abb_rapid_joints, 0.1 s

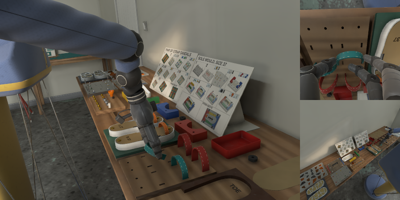R joints 85 66 -107 124 -60 -20 42, 613 -354 50, 21 10 -97, -18 98 6, 54, tips 0 -50 176, 15 47 179, -15 5 177. Torso joints 784. Base. Camera 589 -1138 474, 3 95 -32, 99 -6 -9
MoveAbsJ [84.8,66.4,-107.3,123.6,-60.2,-20.4,41.5], vmax, fine, tool0;
g_MoveTo 53.7;
Set_thumb [0.0,-50.2,176.3];
Set_index [15.2,47.0,178.5];
Set_middle [-15.2,5.0,176.5];
Set_torso [784.4];
Set_base [0.0,0.0,0.0];

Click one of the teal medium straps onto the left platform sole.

MoveAbsJ [87.1,61.2,-107.3,119.5,-70.1,-12.4,46.1], vmax, fine, tool0;
g_MoveTo 38.8;
Set_thumb [0.0,-46.3,175.9];
Set_index [15.2,38.6,177.9];
Set_middle [-15.2,5.1,176.5];
